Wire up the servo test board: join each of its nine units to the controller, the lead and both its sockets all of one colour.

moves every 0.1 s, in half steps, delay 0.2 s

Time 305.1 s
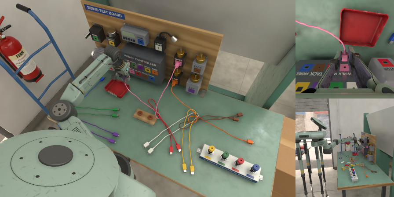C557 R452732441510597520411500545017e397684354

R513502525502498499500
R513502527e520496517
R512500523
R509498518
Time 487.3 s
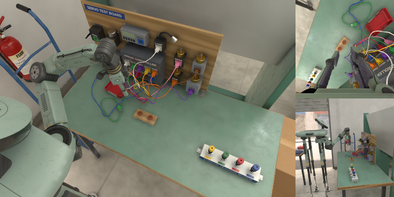C557 R459688388514599502486500599032e370667397

hold
hold
hold
hold
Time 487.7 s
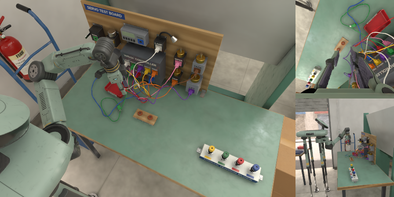C557 R459688388514599502486500599032e370667398

hold
R489524510500500500492e479508495
R475548521500504500500e455512487
R470562529500526500500e451532491
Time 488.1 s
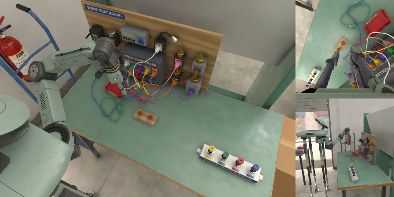C557 R458690389513599502486500599032e368667397

R470564529500548500500e453538492
R471562526500560500500e462542495
R475552521500562500500e470528493
R478546518500562500500e478526496
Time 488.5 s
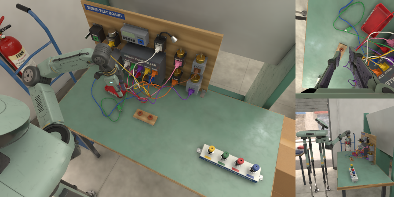C557 R451704395514599498516500599024e358675396

R479544517500562500500e481516494
R479544517500562500500e485520496
R479544517500562500500e493534504
R479546517500564500500e491524500
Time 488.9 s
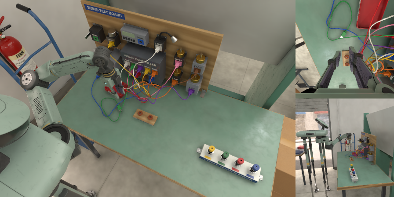C557 R447714399511599492559500581024e354679395

R481548516500562500500e493518499
R480556519502562499500e494528501
R479566520502558499500e489520496
R481566516500538500500e488516495
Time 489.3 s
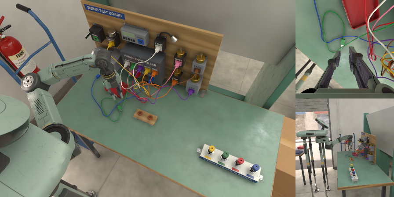C557 R442725403506599487589500545024e352686395

R487554509501518502500e489518496
R496532504e495510498
Re497502499
hold
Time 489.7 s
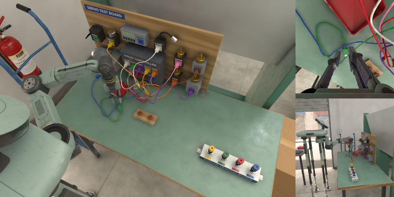C557 R439737406504599486596500528024e350689394

hold
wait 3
R499500498
hold
hold
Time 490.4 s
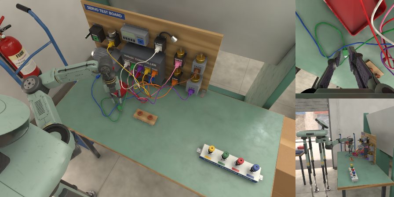C557 R439737405503599487596500528024e350689394

hold
R500514504507484501500
R496530506515470504500
R497534504516478505500
R501530497512492505500
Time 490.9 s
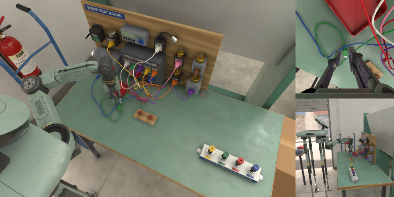C557 R439740406503600492592500539024e349689393

R507522487508500503500
R510510479503500501500
R510504475495500498500e504500503
R511504477488500495500
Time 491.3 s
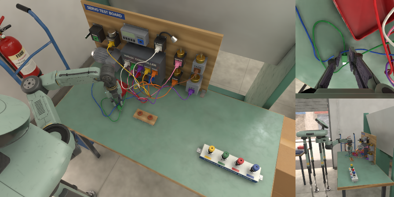C557 R440745404501600499591500541024e350689394

R506510486485500492500
R503516496485500492500
R499514503491500496500
R496508506
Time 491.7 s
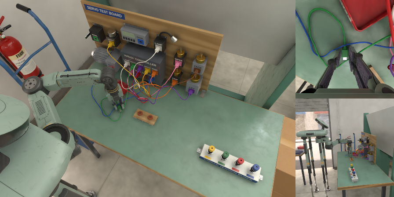C557 R441746400505599490591500542024e349693394

R492502515
R490500521
R492500515
hold
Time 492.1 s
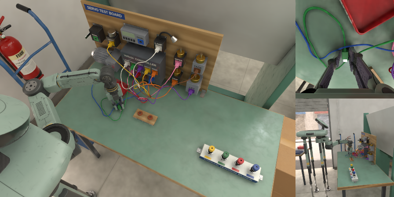C557 R440748403506599488591500542024e348695393

hold
hold
R504502503500498500500
R504502504500498500476
R504502503500498500500
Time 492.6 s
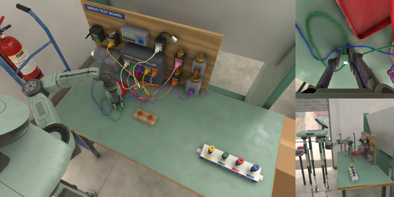C557 R440748404506599488591500542024e348695393

hold
hold
hold
hold
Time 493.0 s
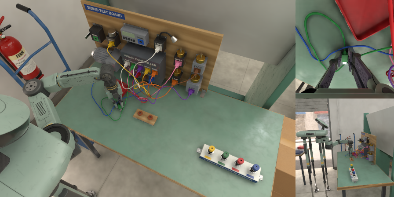C557 R440748405506599488590500543018e348695394

hold
hold
R497470499500498500500e498478496
R494438496500494500500e495466494
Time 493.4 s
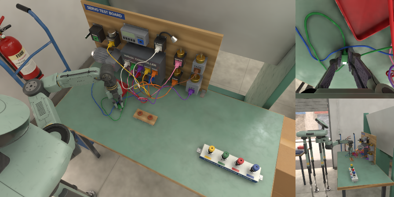C557 R440748405506599488590500543017e348695394

R480410492500480500500e482454482
R466396490498462501500e468440467
R448398495498448501500e453440450
R435406504498440501500e447446439
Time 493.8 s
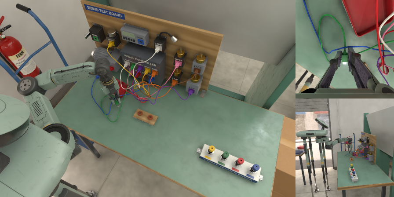C557 R436730403508599489582499557017e344685389

R428424516498438501500e447456435
R426436530500436500500e453466437
R429448542500436500500e462468443
R434456547498438501500e473468451
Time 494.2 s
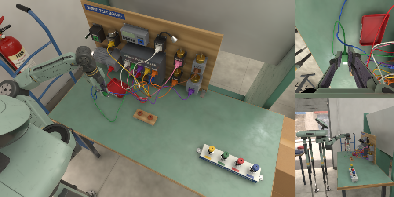C557 R419711408513599495543499590017e333675376

R437462552498438501500e481468458
R440466555500436500500e488470463
R445470559501438502500e495468471
R445472564501438502500e501468479
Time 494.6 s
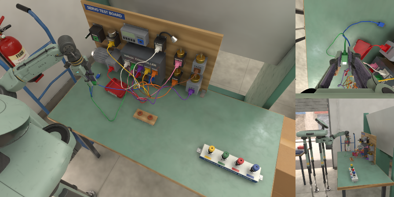C557 R407704417515599499503500600017e329668366

R450474570501438502500e508468489
R454478579503436501500e513486509
R463482588503436501500e522500531
R474488596501438502500
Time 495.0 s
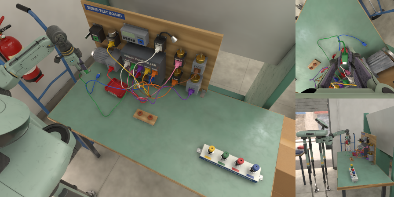C557 R395697435513599507451500587017e330663365

R488490606501438502500
R504488619503440501500
R523490621503448501500e579506581
R535492610503460501500e588508581
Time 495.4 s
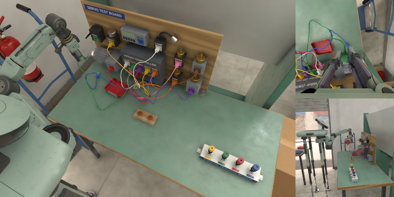C557 R393695459508599511417501556017e341661377

R539496586503478501500e580504561
R532496560e564502542
R518498531
hold
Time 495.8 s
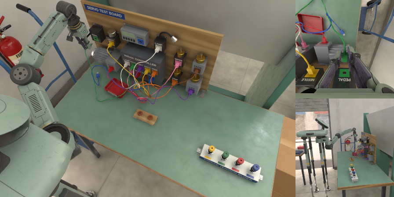C557 R400694475506599512410501543017e358663391

hold
hold
hold
hold
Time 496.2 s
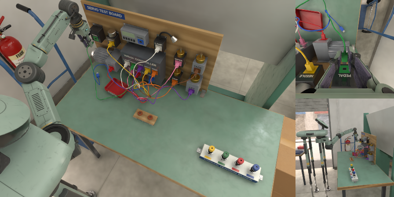C557 R400694476506599513410500544017e359663391

R505500511502498499500
R510500520
R511502521503498501500
R510500520
R509498518
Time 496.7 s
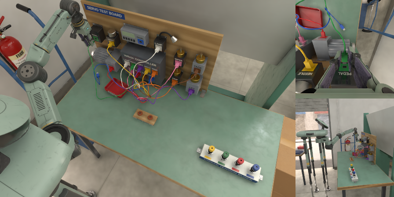C557 R402694479506599514410500543017e362663393

R510500515
R509500518
R510498520
R511498521
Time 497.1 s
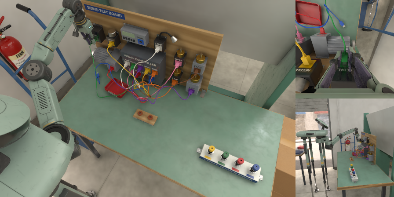C557 R404694483506599514410499543017e367664396

R512500523
R511500521
hold
hold
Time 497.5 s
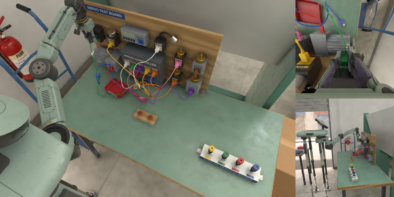C557 R405694485505599512410500543017e372665398

R509500513
R504500504
R500500496
R499500494
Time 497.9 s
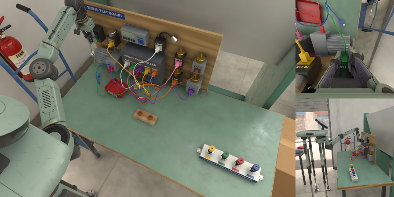C557 R405694485505599513410499543017e371664398

hold
hold
R500498496499502498515
hold
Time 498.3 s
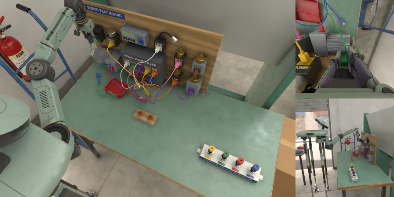C557 R405694485506599515410499543017e369664397

hold
R500500500
hold
hold
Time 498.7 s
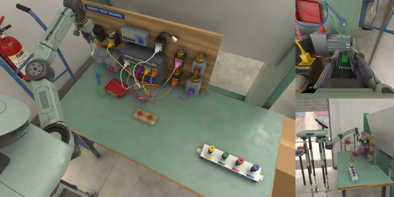C557 R404694484507599515410500543032e368665396

R498498496500500500496e498490496
R490484480
R478468457500498500500
R459468431498486501500
